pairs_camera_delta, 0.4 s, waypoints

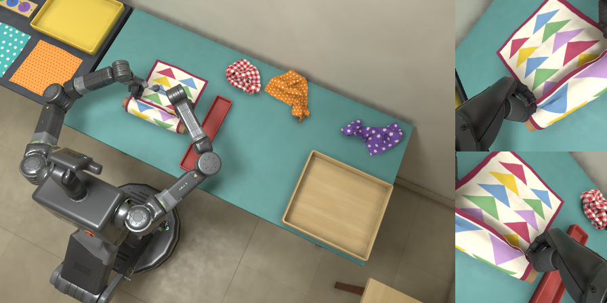R -221 -162 1674, -22 68 70, 36 -61 71, 0, tips 16 54 118, 20 58 125, 3 56 124, -12 54 122, -27 55 109. L -419 -250 1698, -24 67 70, -40 59 -70, 0, tips 16 -44 122, 21 -56 125, 4 -55 124, -12 -52 122, -28 -54 109. Base. Camera 1626, 1 -28 -96

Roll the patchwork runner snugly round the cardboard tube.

R: position x=+2 y=-3 z=+6 rotation rx=-0.7 ry=-0.2 rz=+0.1 thumb thumb_x=+4 thumb_y=+15 thumb_z=-8 index index_x=+0 index_y=-16 index_z=-7 middle middle_x=+1 middle_y=-6 middle_z=-3 ring ring_x=+0 ring_y=+0 ring_z=+0 little little_x=+0 little_y=+0 little_z=+0 | L: position x=+3 y=-4 z=+6 rotation rx=-0.9 ry=-0.4 rz=+0.1 thumb thumb_x=+0 thumb_y=-4 thumb_z=-1 index index_x=+0 index_y=+5 index_z=-2 middle middle_x=+0 middle_y=+1 middle_z=+0 ring ring_x=+0 ring_y=+0 ring_z=+0 little little_x=+0 little_y=-1 little_z=+0 | base forward=+0 left=+0 turn_left=+0.0
